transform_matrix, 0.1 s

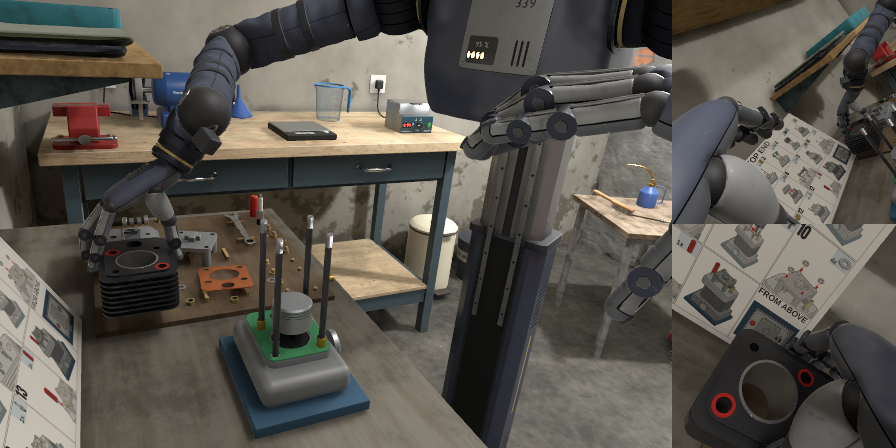R 569 -278 963, 4 9 -99, 91 -41 0, 94, tips 15 -6 124, 20 104 125, 3 102 125, -13 102 121, -28 98 105. L 594 259 1190, 3 -64 -76, -4 76 -64, 96, tips 15 12 123, 21 -106 124, 4 -106 125, -13 -107 122, -28 -104 102. Base. Camera 895 335 1286, -72 -58 -36, -65 76 7
right matrix: 0.405 0.913 0.036 0.569 0.909 -0.407 0.093 -0.278 0.100 -0.005 -0.995 0.963; gripper: 0.094; thumb: 0.015 -0.006 0.124; index: 0.020 0.104 0.125; middle: 0.003 0.102 0.125; ring: -0.013 0.102 0.121; little: -0.028 0.098 0.105
left matrix: -0.999 -0.039 0.032 0.594 -0.051 0.763 -0.644 0.259 0.001 -0.645 -0.764 1.190; gripper: 0.096; thumb: 0.015 0.012 0.123; index: 0.021 -0.106 0.124; middle: 0.004 -0.106 0.125; ring: -0.013 -0.107 0.122; little: -0.028 -0.104 0.102
base: 0.000 0.000 0.000

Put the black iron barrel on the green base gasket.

right matrix: 0.381 0.924 0.037 0.583 0.919 -0.383 0.091 -0.241 0.099 0.000 -0.995 0.971; gripper: 0.079; thumb: 0.016 0.037 0.123; index: 0.021 0.081 0.129; middle: 0.004 0.091 0.125; ring: -0.012 0.095 0.123; little: -0.028 0.098 0.106
left matrix: -0.999 -0.039 0.033 0.594 -0.051 0.763 -0.645 0.259 0.000 -0.646 -0.764 1.190
